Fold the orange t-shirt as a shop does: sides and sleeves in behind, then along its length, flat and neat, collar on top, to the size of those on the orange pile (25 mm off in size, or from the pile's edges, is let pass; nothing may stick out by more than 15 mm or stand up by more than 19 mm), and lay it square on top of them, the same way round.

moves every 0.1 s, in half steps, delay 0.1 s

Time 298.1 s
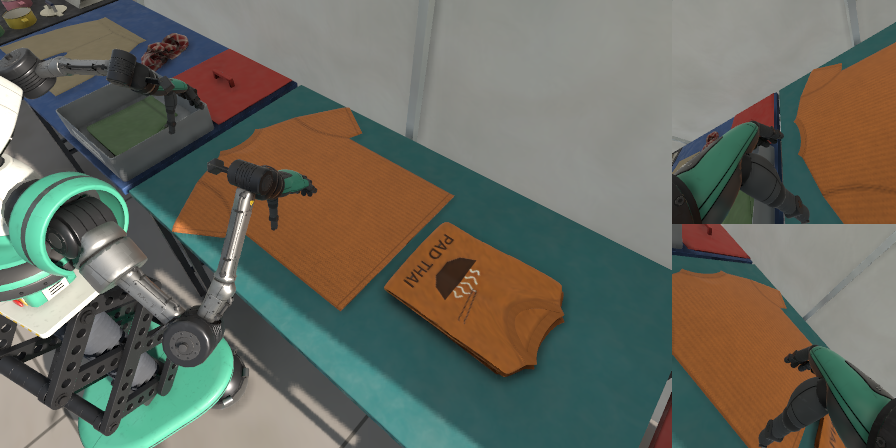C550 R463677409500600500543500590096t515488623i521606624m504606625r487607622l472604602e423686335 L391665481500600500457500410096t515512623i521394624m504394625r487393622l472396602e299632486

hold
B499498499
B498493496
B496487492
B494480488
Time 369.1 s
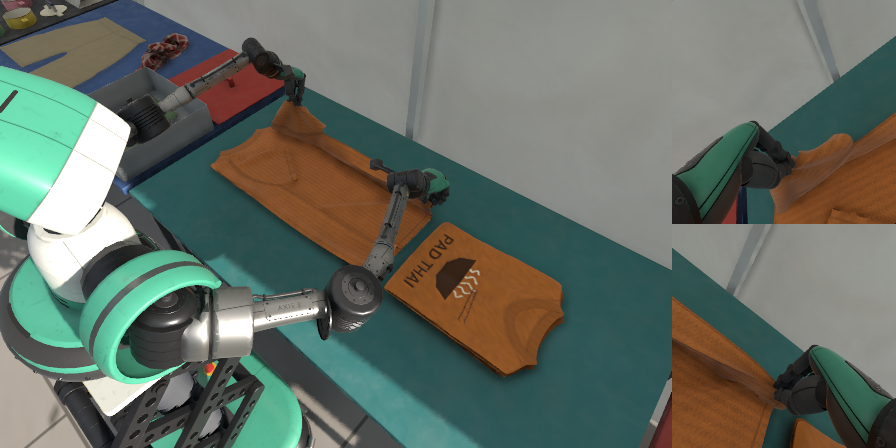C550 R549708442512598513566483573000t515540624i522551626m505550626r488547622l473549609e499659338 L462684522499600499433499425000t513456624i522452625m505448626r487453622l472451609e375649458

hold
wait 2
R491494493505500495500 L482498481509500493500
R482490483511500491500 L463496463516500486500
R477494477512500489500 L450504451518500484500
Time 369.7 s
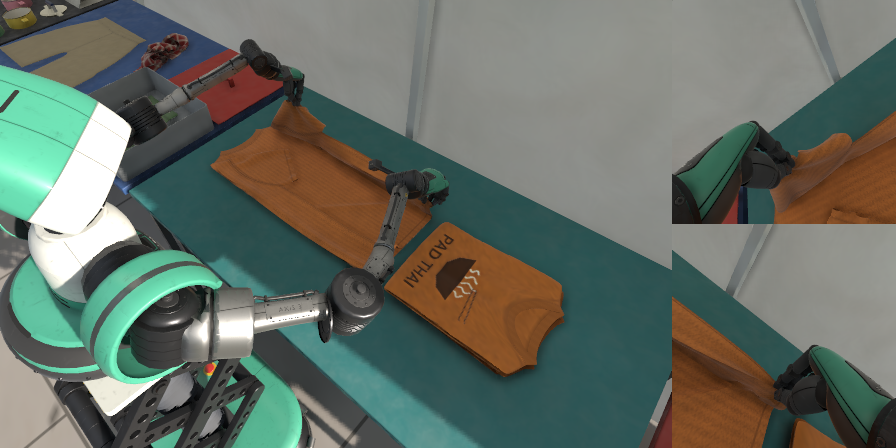C550 R548707442514598515565480573000t515540624i522551626m505550626r488547622l473549609e499659337 L460684521502600503433504425000t513456624i522452625m505448626r487453622l472451609e372650459

R479498479509500491500 L453510449514500486500
R482506481509500491500 L459520450512500489500
R486508482509500491500 L462526454509500491500
R484510482509500493500 L464528457509502491500
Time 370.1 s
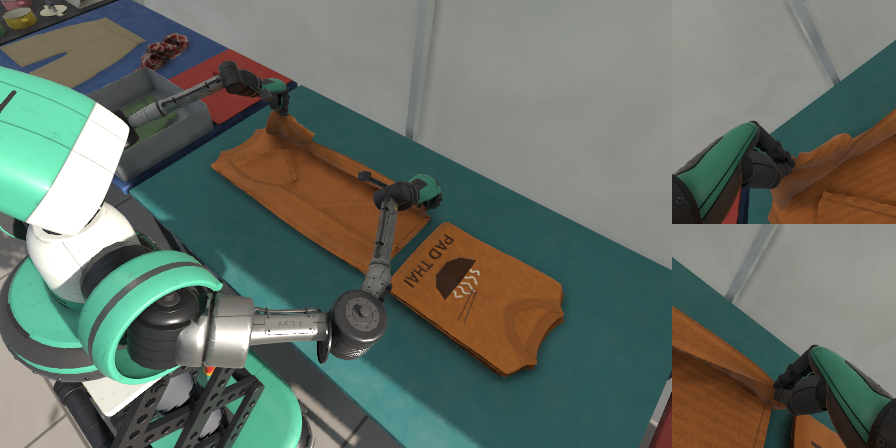C550 R544707438520595522564470571000t515540624i522551626m505550626r488547622l473549609e500662327 L451686511511598514435518426000t513456624i522452625m505447626r487453622l472451609e351659461

R484508482509500493500 L463528459509502491500
R486510484509500493500 L463528461510500489500
R486510484507498493500 L467530463510500489500
R488512486507498491500 L468534465509500491500
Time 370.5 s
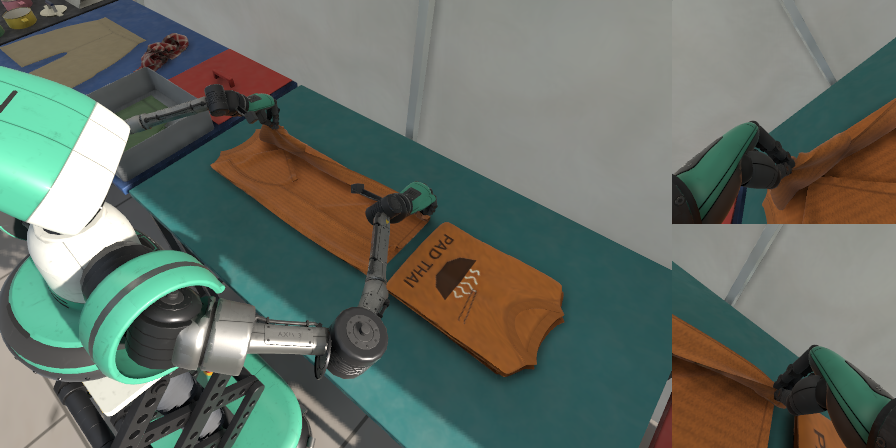C550 R542709435525593528562463569000t515540624i522551626m505550626r488547622l473549609e500665321 L444692503518596521436528428000t513456624i522452625m505447626r487453622l472451609e337662458

R488512486509500491500 L470536466511500491500
R488514486509500493500 L470538466511500491500e452500483
R488512486509500493500 L472538468509500491500
R490512486507500491500 L474538470509500491500
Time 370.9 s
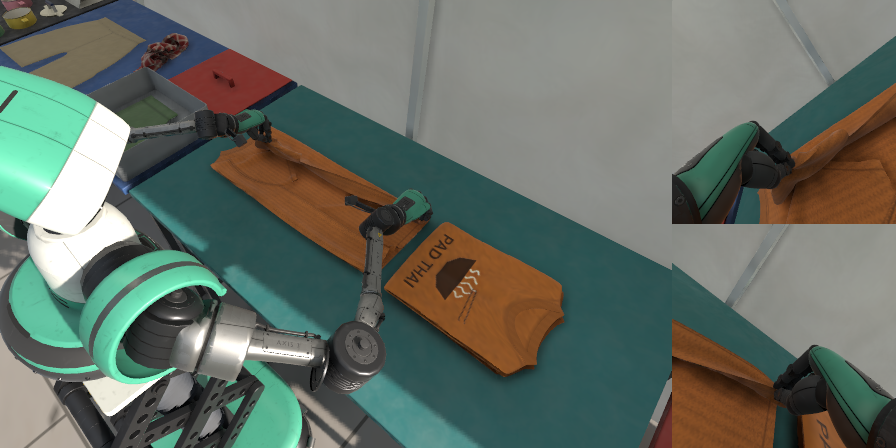C550 R539712432529590533560456567000t515540624i522551626m505550626r488547622l473549609e498668316 L438699497524593528438537431000t513456624i522452625m505447626r487453622l472451609e327664455

R488516488507500493500 L474542470509500491500
R489518488509500493500 L476546472511500491500
R491518489509500493500 L477548475512502489500
R493518489509500491500 L481550479512502489500
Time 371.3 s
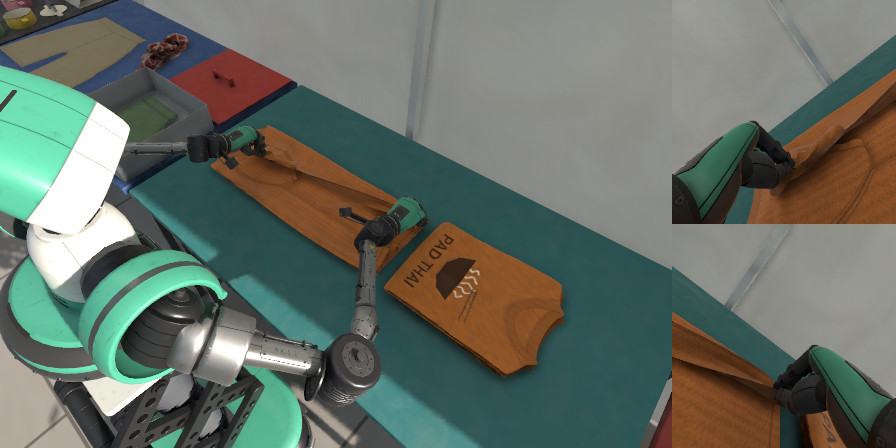C550 R537715430534586539557449564000t515540624i522550626m505550626r488547622l473549609e496671312 L433708491530589534441546434000t513456624i522452625m505447626r487453622l472451609e319665451

R493518493509500491500e491516489 L484552484509500491500
R495514495e495510493 L491540489507500493500
hold
hold
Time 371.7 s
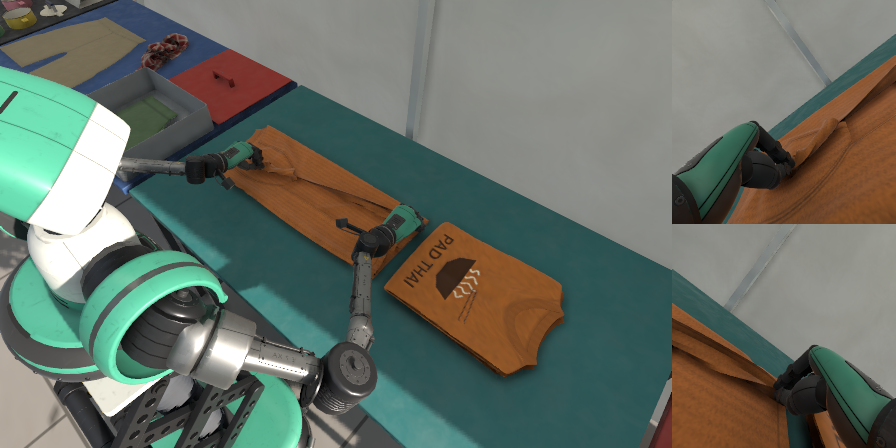C550 R536718428538582543555443561000t515540624i522550626m505550626r488547622l473549609e494675310 L430717489536585540444553437000t513456624i522452625m505447626r487453622l472451609e316669447

L500498500
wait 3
R500500500
hold
hold
R500500500t506541476i496475487m500487493r500501500l499501500 Lt508462477i496522488m500514493r500499500l500499500
Rt503524488i498490495m499499497r499509501l498508502 Lt505480490i499505497m499503496r499491501l497491501
Rt500493499i499513500m499513500r499522501l498520502 Lt502508500i500484502m499484500r499478501l498478501
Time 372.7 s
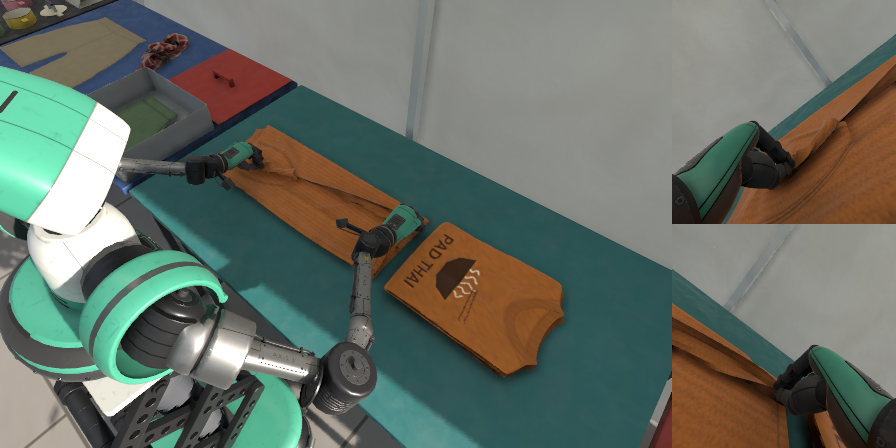C550 R536718428538582543555443561000t515540624i522550626m505550626r488548622l472549609e494675310 L431717489536585540444553437000t513456624i522452625m505447626r487452622l472450609e316669447

Rt500476501i500526500m499525501r500524500l500527500 Lt502527501i500474501m499479499r500472500l500475500
Rt501472501i500526499m500522500r501522499 Lt503533501i499474500m501482499r500478500l502479499
Rt500478500i500519499m500516499l501511499 Li499480498m500486499r501488499
Rt500492499i500507499m500507499l501506499 Lt500509500i499491499m500493500l502494499
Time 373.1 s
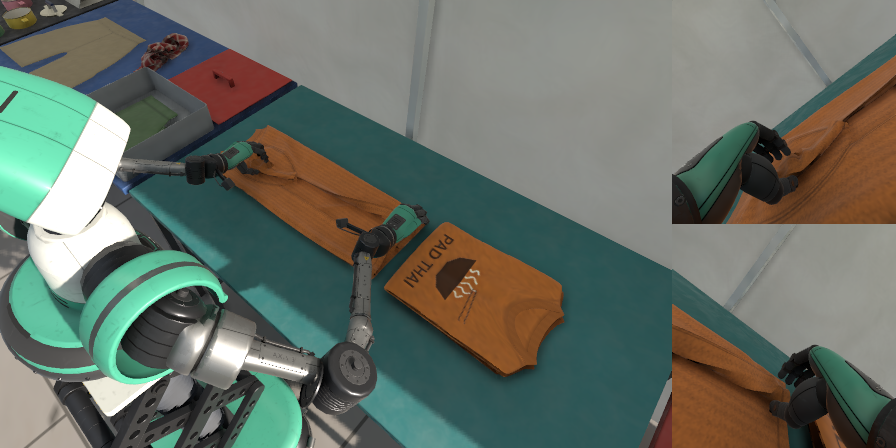C550 R536718429538582543555443561038t515520625i521575625m504573626r487574622l472576610e494675310 L431717489536585540444553437039t515481624i522427626m504427625r487424622l471424610e316669447

Rt500495500i500501500 Li500497500
Rr500501500
Rt500495500 Lt500499500l500499500
R500500500498500500500t500495500i500499500 L500500500500500502500
R500498500493500505500 L500498500495500505500
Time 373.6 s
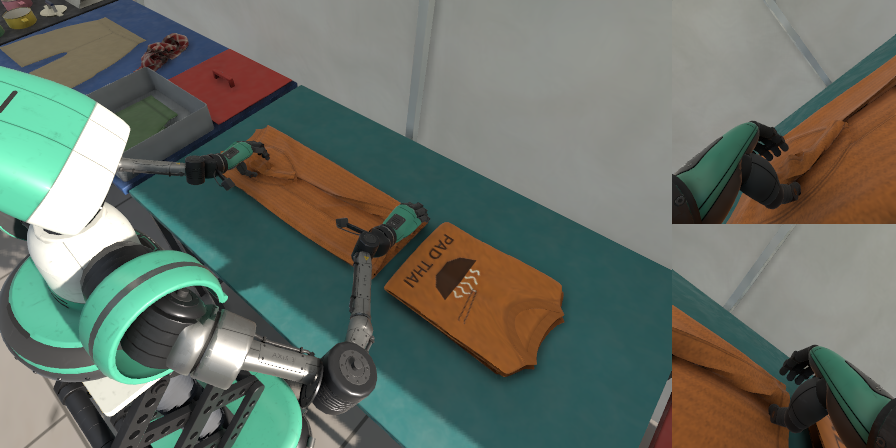C550 R536718428538582543555443561045t515518624i521578625m504578625r488578622l472580609e494675310 L430717489536585540444553437048t515485624i521422625m504422625r487422622l473420609e316669447

R502496502488500511500t500495501 L500496500489500509500
R502496502486500512500t500495501 L500494500486498512500
R502494502486500512500 L500494500486498512500
R502494500486500512500 L500494500488500512500
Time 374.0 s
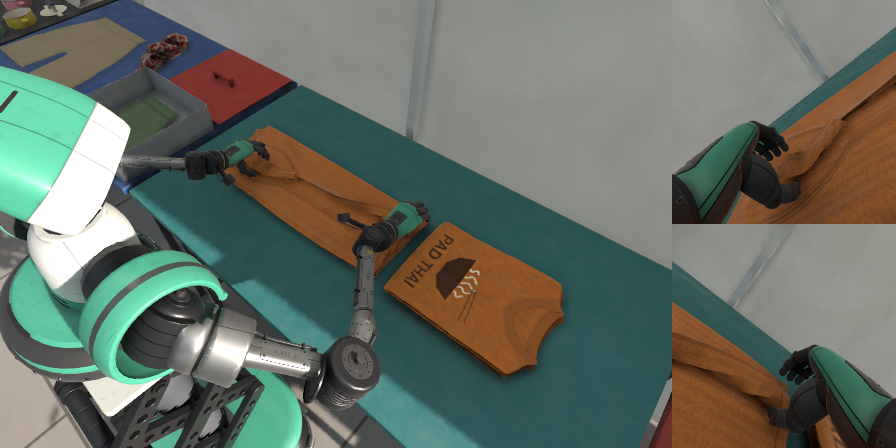C550 R536717429533587537558450565048t515514624i521578625m504578625r488578622l472580609e496672311 L430716489531589535441546434048t515485624i521422625m504422625r487422622l473419609e317668448

R502492500486500512500t500499500 L500496502488500512500
R502494502486500512500t500502500 L500496502488500511500
R502494502486500512500t500503500 L502496500486500510500
R502492502486500512500t500503500 L500494500486500510500
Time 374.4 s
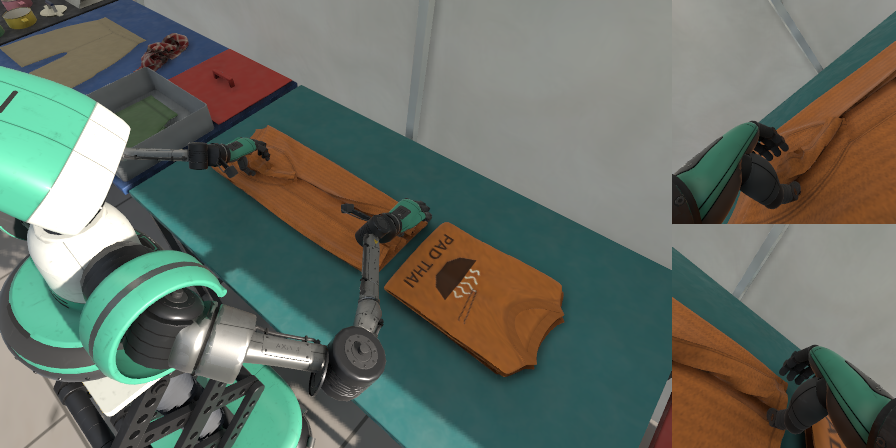C550 R536717428525593528561462569050t515513624i521578625m504578625r488578622l472580609e498668314 L430716488523594527438535430048t515485624i521422625m504422625r487422622l473419609e319666450

R502492502486500512500 L500494500486500512500
R502494502486500514500 L500496500488500512500
R500494502486500514500e507480521 L502496500488500512500
R502494502486502512500 L502496500486500510500
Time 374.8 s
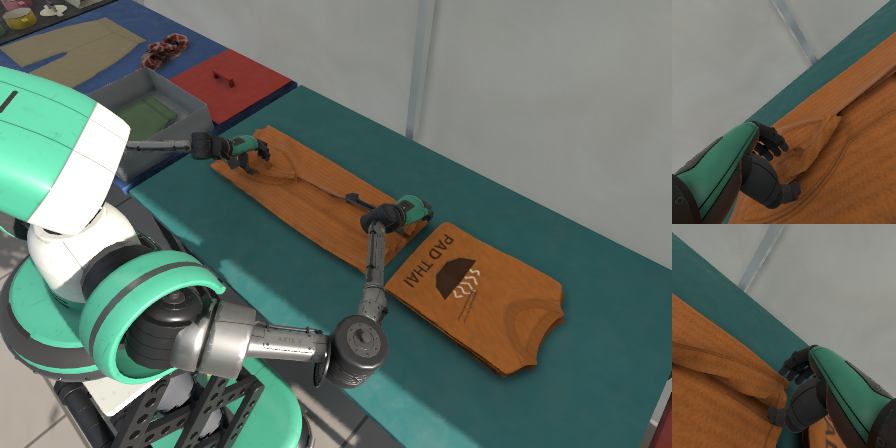C550 R536716429517597519564475572047t515515625i521578625m504578625r488578622l472580609e500665318 L430715488515597518435524427048t515485624i521422625m504422625r487422622l473419609e321665452

R502494502488502511500 L500494502489500509500
R500498500493500507500 L498496502493500505500
R500498500 L500498500
hold
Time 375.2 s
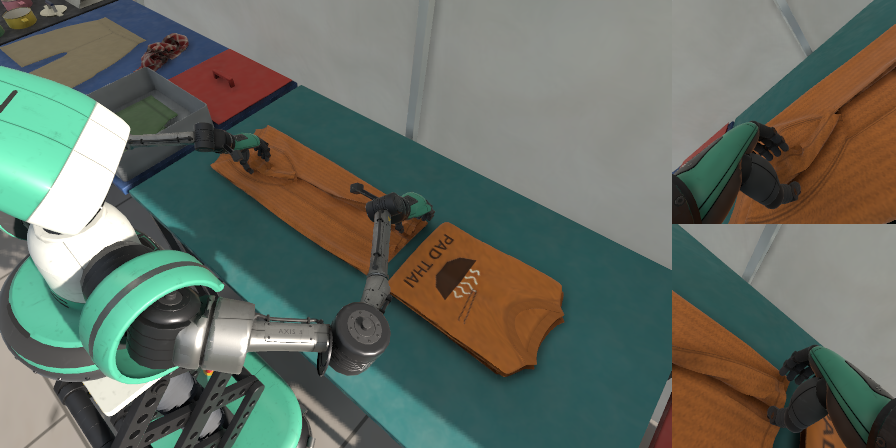C550 R536715429510599511566486574047t515515625i521578625m504578625r488578622l472580609e501662321 L430714488509599511434514426048t515485624i521422625m504422625r487422622l473419609e324664453

R500498500
Lt500501500i500499500m500499500r500498500l500499500
R500498502 L502498502500504502500t500507500i500493500m500493500r500492500l500493500e503492505
R497496504497500504500 L507494505500510502500t500512500i500488500m500488500r500487500l500488499
R497492506495500505500 L511490512498516502500t500512500i500488500m500488500r500488500l500489498
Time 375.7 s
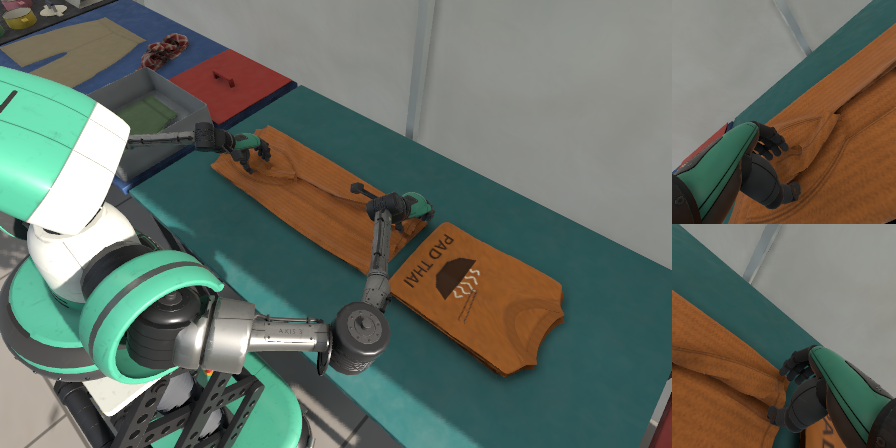C550 R536715429510599511566486574047t515515625i521578625m504578625r488578622l472580609e501662321 L430715488509599510433514427051t515486624i521420625m504420625r487420622l472417609e324664454

R497492506493500505500 L511490512498520502500
R499494506493500505500 L512490514497524504500
R497494508493500507500 L514492514497526504500
R499492510491500509500 L518490517497528504500
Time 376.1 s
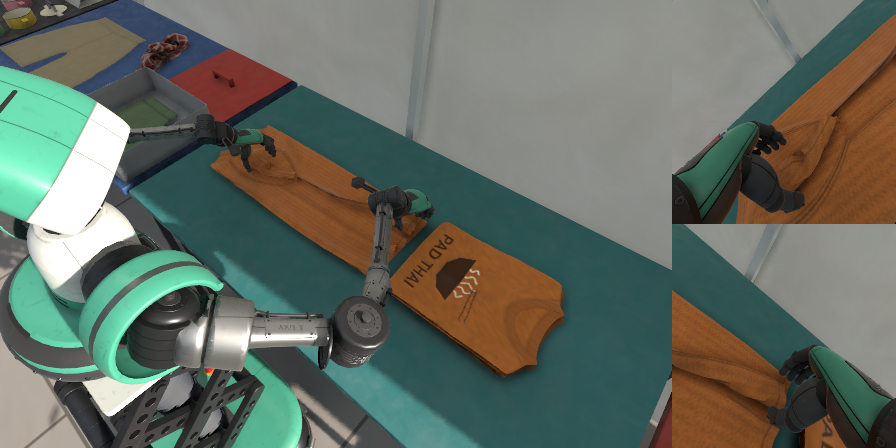C550 R536714430506600507566491574047t515515625i521578625m504578625r488578622l472580609e501661324 L432713490508599508424511436074t515497624i521409625m504408625r487408622l473410609e325662455

R496492512491500509500 L518492517497530504500
R494494511491500509500 L518494517497532504500
R494496511491500509500 L520496517495534503500
R494496513491500509500 L520498517497534504500
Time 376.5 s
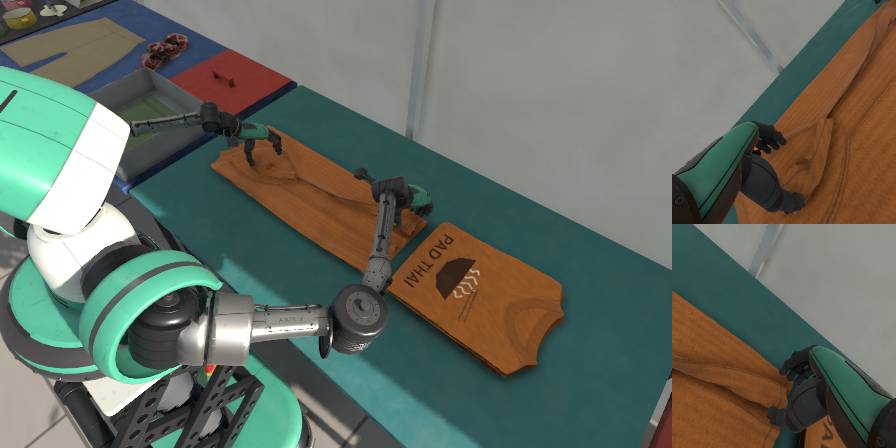C550 R535713432500600500566500575047t515515625i521578625m504578625r488578622l472580609e500660330 L436711493507600504412508453075t515498624i521409625m504408625r487408622l473410609e329661457

R494498513489500509500 L522498519499536504500
R494498515489500509500 L522500517499536504500
R492500515491500509500 L522500515499534504500
R492500517491500509500 L520502515499534504500
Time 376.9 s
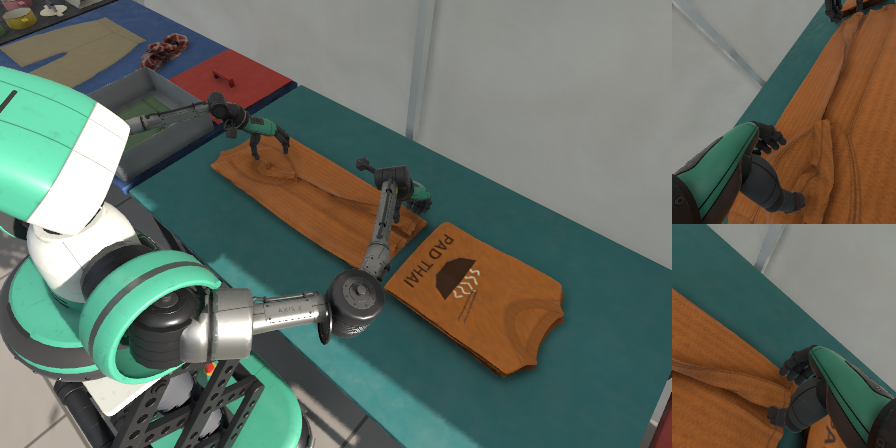C550 R534713434494600493566510574047t515515625i521578625m504578625r488578622l472580609e499658337 L440711497504600501403505477075t515498624i521409625m504408625r487408622l473410609e337662458

R490502515491500509500 L520504515501532504500
R490502513491500509500 L520504515501532504500
R492502511491500509500 L518504513499530504500
R495504509493500507500 L517502510500526502500
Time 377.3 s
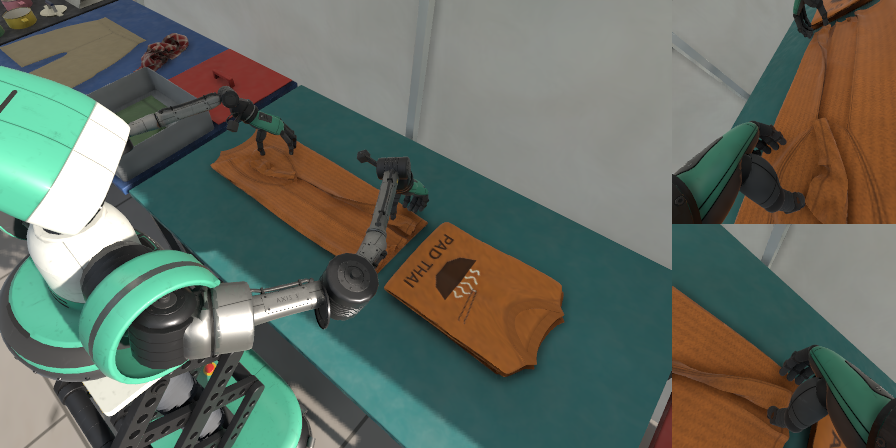C550 R532713437487598486565519574047t515515625i521578625m504578625r488578622l472580609e497657344 L444712500501600500400501499075t515498624i521409625m504408625r487408622l473410609e347663459

R493510505493500505500 L513504508500524502500
R496514501 L511518508500520502500
R498518500498500502500 L509532507500514502500
R495516495 L502532498502508500500
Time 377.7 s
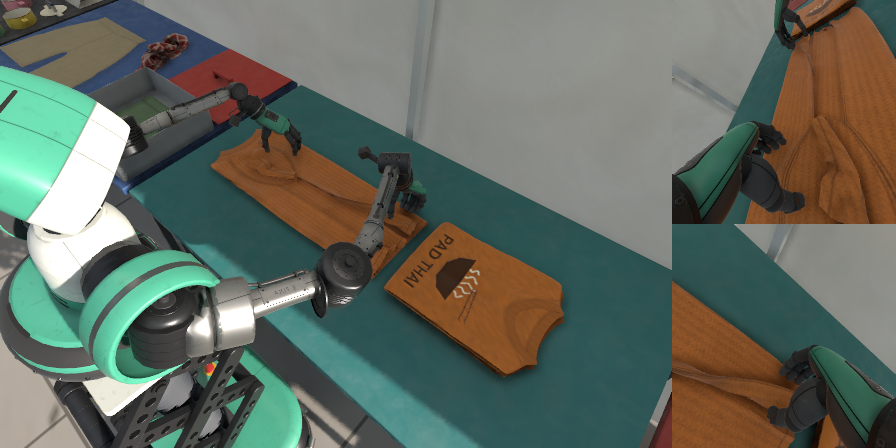C550 R530715438484597481564525573047t515515625i521578625m504578625r488578622l472580609e495657349 L447714502500600500401500517075t515498624i521409625m504408625r487408622l473410609e357663459

R489508490 L496518487
R488500484 L489504480
R488498482e513498476 L489498478
R488498482 L489500480e471498504
